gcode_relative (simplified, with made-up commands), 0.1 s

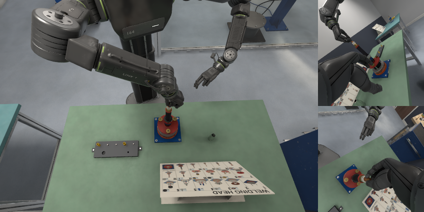R 455 -15 341, -5 -35 -94, 13 93 -35, 0, tips 11 33 104, 21 47 106, 4 42 104, -8 35 48, -18 35 43. L 343 227 201, 10 -37 -93, -24 89 -38, 59, tips 13 -4 104, 20 -75 105, 5 -75 105, -8 -34 56, -18 -33 50. Base. Camera 741 -161 936, -44 15 -89, 37 93 -2

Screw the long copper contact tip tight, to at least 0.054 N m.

T1 G91 G1 X-0.2 Y0.4 Z-0.1 A0.0 B0.1 C-12.6 S0.0
T1 M100 (index) -0.3 -1.0 -0.5
T1 M100 (middle) 0.0 0.6 1.3
T2 G91 G1 X0.0 Y0.0 Z0.0 A0.0 B0.0 C0.0 S58.3
